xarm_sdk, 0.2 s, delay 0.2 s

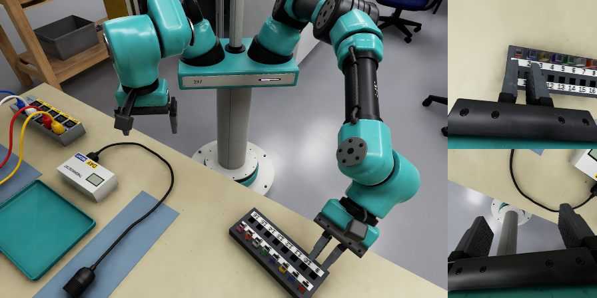R 636 -256 993, 0 0 -100, 0 -100 0, 94. L 912 70 894, 44 -56 -70, -78 -63 0, 15. Camera 1111 -129 1412, -68 5 -73, 7 100 1
right.set_servo_cartesian([635.6, -256.3, 992.7, -180.0, 0.0, 0.0])
right.set_gripper_position(850)
left.set_servo_cartesian([912.4, 70.5, 893.7, 179.6, -45.4, -50.8])
left.set_gripper_position(133)

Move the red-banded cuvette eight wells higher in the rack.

right.set_servo_cartesian([635.7, -256.3, 992.6, -180.0, 0.0, 0.0])
left.set_servo_cartesian([932.2, 53.2, 889.0, 179.6, -46.7, -50.0])
